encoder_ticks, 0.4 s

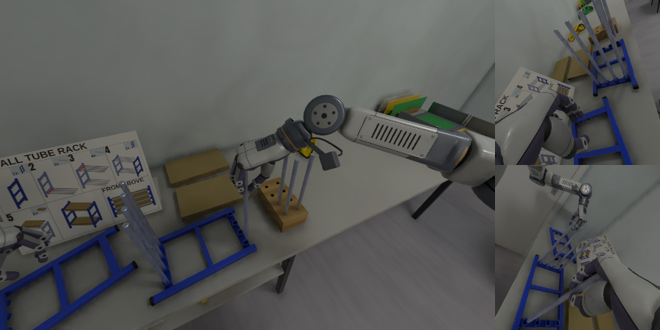R joints 89 40 -82 109 117 -54 -37, 449 1 286, 2 22 -98, -14 97 21, 4, tips 14 37 124, 23 57 125, 6 56 125, -10 43 56, -22 41 51. L joints -46 52 66 125 95 -83 -31, 309 455 205, 0 0 -100, -83 56 0, 30, tips 16 -24 124, 24 -70 126, 6 -70 125, -10 -40 66, -21 -39 60. Torso joints 663. Base. Camera 134 0 632, 75 0 -66, 0 -100 0
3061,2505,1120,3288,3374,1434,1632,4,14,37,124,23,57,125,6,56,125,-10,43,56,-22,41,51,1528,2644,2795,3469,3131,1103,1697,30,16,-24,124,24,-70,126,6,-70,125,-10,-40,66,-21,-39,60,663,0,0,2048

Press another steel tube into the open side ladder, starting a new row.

3036,2509,1102,3292,3356,1458,1615,0,14,42,122,22,53,124,6,53,124,-10,43,56,-21,41,52,1528,2645,2795,3470,3131,1102,1698,30,16,-24,124,24,-70,126,6,-70,125,-10,-40,66,-21,-39,60,662,0,0,2048
